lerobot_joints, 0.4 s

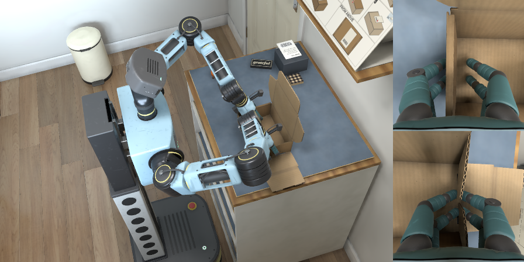R joints 115 25 -122 114 -101 67 -4, 475 -93 33, 38 -12 -92, 3 -99 14, 0, tips 19 -7 128, 19 6 126, -19 8 127, -19 -5 126. L joints 108 36 -115 120 -111 69 1, 474 102 39, 43 2 -90, 3 -100 0, 28, tips 19 21 131, 19 -23 131, -19 -23 131, -19 22 131. Torso joints 622. Base. Camera 70 -973 1422, 9 61 -78, 96 -26 -10
{"right_j1.pos": 115.2, "right_j2.pos": 25.2, "right_j3.pos": -122.1, "right_j4.pos": 113.7, "right_j5.pos": -100.9, "right_j6.pos": 67.5, "right_j7.pos": -4.1, "right_grip.pos": 0, "right_thumb_x.pos": 19.0, "right_thumb_y.pos": -7.5, "right_thumb_z.pos": 128.1, "right_index_x.pos": 18.6, "right_index_y.pos": 5.5, "right_index_z.pos": 126.3, "right_middle_x.pos": -18.6, "right_middle_y.pos": 8.0, "right_middle_z.pos": 127.5, "right_ring_x.pos": -18.6, "right_ring_y.pos": -4.7, "right_ring_z.pos": 125.8, "left_j1.pos": 108.3, "left_j2.pos": 35.8, "left_j3.pos": -114.8, "left_j4.pos": 119.7, "left_j5.pos": -110.8, "left_j6.pos": 69.3, "left_j7.pos": 0.8, "left_grip.pos": 25, "left_thumb_x.pos": 18.6, "left_thumb_y.pos": 21.2, "left_thumb_z.pos": 131.1, "left_index_x.pos": 18.6, "left_index_y.pos": -23.2, "left_index_z.pos": 130.7, "left_middle_x.pos": -18.6, "left_middle_y.pos": -23.3, "left_middle_z.pos": 130.8, "left_ring_x.pos": -18.6, "left_ring_y.pos": 22.3, "left_ring_z.pos": 131.0, "t1.pos": 622.2, "forward.pos": 0.0, "left.pos": 0.0, "turn_left.pos": 0.0}

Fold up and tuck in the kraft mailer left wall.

{"right_j1.pos": 114.0, "right_j2.pos": 24.9, "right_j3.pos": -123.0, "right_j4.pos": 113.0, "right_j5.pos": -101.7, "right_j6.pos": 66.7, "right_j7.pos": -3.9, "right_grip.pos": 0, "right_thumb_x.pos": 18.7, "right_thumb_y.pos": 7.0, "right_thumb_z.pos": 119.9, "right_index_x.pos": 18.6, "right_index_y.pos": -14.5, "right_index_z.pos": 114.4, "right_middle_x.pos": -18.6, "right_middle_y.pos": -15.6, "right_middle_z.pos": 113.8, "right_ring_x.pos": -18.6, "right_ring_y.pos": 14.4, "right_ring_z.pos": 114.5, "left_j1.pos": 108.5, "left_j2.pos": 37.1, "left_j3.pos": -115.1, "left_j4.pos": 119.9, "left_j5.pos": -110.8, "left_j6.pos": 69.1, "left_j7.pos": -0.3, "left_grip.pos": 13, "left_thumb_x.pos": 18.6, "left_thumb_y.pos": 13.2, "left_thumb_z.pos": 131.1, "left_index_x.pos": 18.6, "left_index_y.pos": -17.0, "left_index_z.pos": 130.6, "left_middle_x.pos": -18.6, "left_middle_y.pos": -17.1, "left_middle_z.pos": 130.7, "left_ring_x.pos": -18.6, "left_ring_y.pos": 14.5, "left_ring_z.pos": 131.0, "t1.pos": 621.2, "forward.pos": 0.0, "left.pos": 0.0, "turn_left.pos": 0.0}
